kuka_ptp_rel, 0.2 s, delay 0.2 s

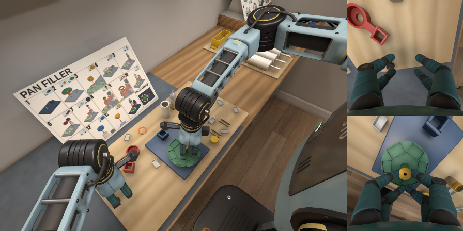R joints 84 11 -103 102 -99 77 -31, 360 35 75, 0 0 -100, 56 -83 0, 19, tips 18 -18 130, 19 18 131, -19 5 130, -19 -5 130. L joints 73 66 -89 112 -102 80 -144, 430 280 85, 0 0 -100, -98 18 0, 40, tips 18 28 131, 19 -28 131, -19 -29 131, -19 28 131. Torso joints 717. Base. Camera 204 262 608, 43 -43 -79, -74 -67 -3

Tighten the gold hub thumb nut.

R: PTP_REL {A1 -1.55, A2 -1.28, A3 1.48, A4 -1.95, A5 -0.82, A6 1.37, A7 24.24}
R: GRIP(4.4)
